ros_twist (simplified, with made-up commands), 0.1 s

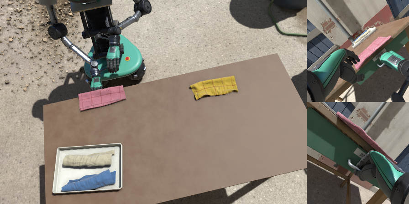R 657 -47 701, 67 -1 -74, 74 1 67, 0, tips 15 40 123, 17 51 125, 4 50 125, -13 55 121, -29 53 110. L 566 66 869, 43 -13 -89, -86 25 -45, 44, tips 15 -17 125, 21 -76 125, 4 -76 125, -13 -77 121, -27 -78 109. Base. Camera 1448 234 2154, -42 2 -91, 20 98 -7

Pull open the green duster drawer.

right_twist: {linear: {x: -0.010, y: 0.000, z: 0.000}, angular: {x: 0.00, y: 0.00, z: 0.00}}
right_gripper: {position: 0.000}
right_thumb: {thumb_x: 0.000, thumb_y: 0.000, thumb_z: 0.000}
right_index: {index_x: 0.000, index_y: 0.000, index_z: 0.000}
right_middle: {middle_x: 0.000, middle_y: 0.000, middle_z: 0.000}
right_ring: {ring_x: 0.000, ring_y: 0.000, ring_z: 0.000}
right_little: {little_x: 0.000, little_y: 0.000, little_z: 0.000}
left_twist: {linear: {x: 0.000, y: 0.000, z: 0.000}, angular: {x: 0.00, y: 0.00, z: 0.00}}
left_gripper: {position: 0.044}
left_thumb: {thumb_x: 0.000, thumb_y: 0.000, thumb_z: 0.000}
left_index: {index_x: 0.000, index_y: 0.000, index_z: 0.000}
left_middle: {middle_x: 0.000, middle_y: 0.000, middle_z: 0.000}
left_ring: {ring_x: 0.000, ring_y: 0.000, ring_z: 0.000}
left_little: {little_x: 0.000, little_y: 0.000, little_z: 0.000}
cmd_vel: {linear: {x: 0.000, y: 0.000}, angular: {z: 0.00}}
